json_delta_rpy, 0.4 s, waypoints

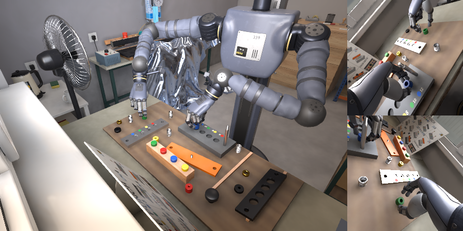R 497 -318 51, 2 1 -100, 82 57 3, 32, tips 15 23 125, 24 70 126, 6 70 125, -10 40 66, -22 39 60. L 450 -60 62, -5 4 -100, -82 57 6, 17, tips 15 -31 124, 23 -63 125, 6 -63 125, -10 -43 57, -21 -42 52. Base. Camera 1083 280 596, -67 -48 -57, -58 81 -1

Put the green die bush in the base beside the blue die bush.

{"right": {"position": {"x": 0.8, "y": -0.5, "z": -15.1}, "rotation": {"roll": 0.0, "pitch": -0.1, "yaw": -0.1}, "grip": 0.21, "thumb": {"thumb_x": 0.0, "thumb_y": 5.5, "thumb_z": 0.0}, "index": {"index_x": 0.0, "index_y": -6.4, "index_z": 0.0}, "middle": {"middle_x": 0.0, "middle_y": -4.5, "middle_z": 0.0}, "ring": {"ring_x": -0.4, "ring_y": 0.0, "ring_z": 0.0}, "little": {"little_x": 0.6, "little_y": 0.0, "little_z": -0.2}}, "left": {"position": {"x": 1.9, "y": -0.6, "z": -3.9}, "rotation": {"roll": 0.1, "pitch": 0.0, "yaw": 0.0}, "grip": 0.02, "thumb": {"thumb_x": 0.0, "thumb_y": -8.5, "thumb_z": -2.0}, "index": {"index_x": -0.4, "index_y": 4.5, "index_z": -1.0}, "middle": {"middle_x": 0.0, "middle_y": 5.0, "middle_z": -2.0}, "ring": {"ring_x": 0.0, "ring_y": -0.5, "ring_z": -1.3}, "little": {"little_x": 0.1, "little_y": 0.8, "little_z": -0.4}}, "base": {"forward": 0.2, "left": 0.0, "turn_left": 0.0}}
